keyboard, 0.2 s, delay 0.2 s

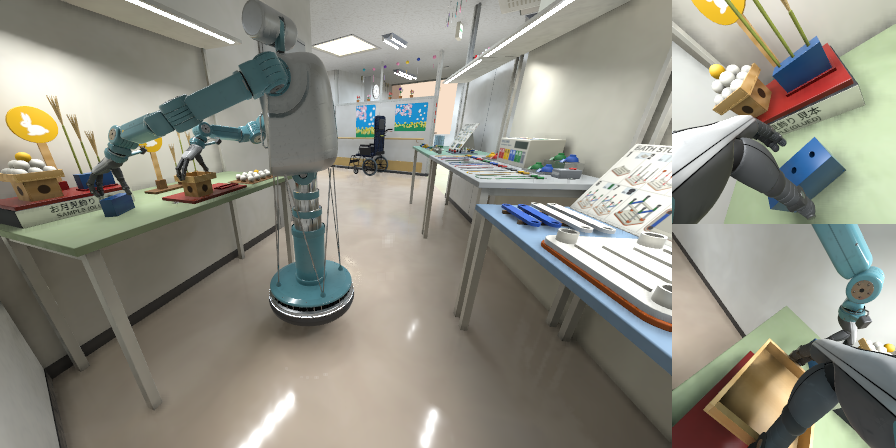R -649 193 1121, 1 100 -2, -35 -1 -94, 96, tips 16 -21 119, 21 113 120, 4 111 123. L -852 215 910, 0 100 1, 99 0 14, 84, tips 15 2 126, 21 -95 126, 4 -97 126. Base. Camera 1036, -1 37 93, 100 1 0

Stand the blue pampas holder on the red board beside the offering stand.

L> f6 x20 thumb 0 -4 1 index 0 1 0
